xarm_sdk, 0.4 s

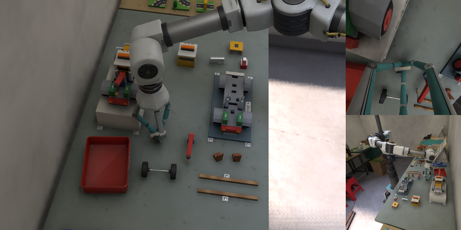R 657 -98 21, -9 -5 -99, -98 -18 10, 9, tips 0 -10 197, 6 -1 198, -15 9 200. Camera 372 553 1016, 22 -58 -79, -92 -39 3
arm.set_servo_cartesian([657.4, -98.1, 21.2, 174.4, -1.7, -79.4])
arm.set_gripper_position(46)
arm.move_thumb(0.0, -10.4, 197.2)
arm.move_index(5.9, -1.0, 197.9)
arm.move_middle(-14.7, 8.6, 199.7)

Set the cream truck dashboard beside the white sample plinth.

arm.set_servo_cartesian([657.5, -99.2, 16.9, 174.1, -1.8, -79.5])
arm.set_gripper_position(117)
arm.move_thumb(0.0, -20.9, 198.6)
arm.move_index(14.8, 5.5, 198.4)
arm.move_middle(-19.5, 11.1, 199.7)
